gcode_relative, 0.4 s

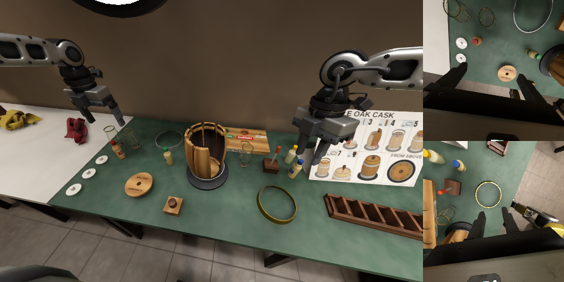R 408 -202 258, -17 -8 -98, -85 -49 19, 36. L 470 450 253, 0 0 -100, 0 -100 0, 110. Base. Camera 121 13 547, 72 12 -69, 16 -99 0

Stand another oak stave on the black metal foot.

T1 G91 G1 X-9.0 Y-119.1 Z-1.2 A-0.4 B0.2 C15.3 S36.2
